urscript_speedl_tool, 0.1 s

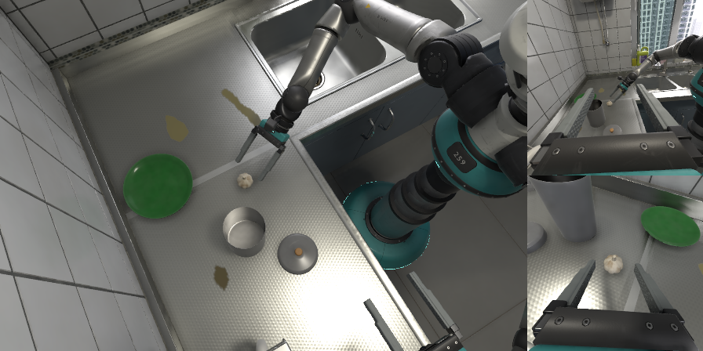R -34 972 397, -52 61 -60, -76 -1 65, 73. L 221 662 40, -49 7 87, 87 1 49, 80. Camera 1831, 0 93 36, 100 0 0

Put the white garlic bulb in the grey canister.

speedl(in_tool([-0.034, -0.007, 0.096, 0.00, 0.00, 0.00]), a=5) # right
rq_move(21) # right
speedl(in_tool([0.000, 0.000, 0.000, 0.00, 0.00, 0.00]), a=5) # left
rq_move(0) # left
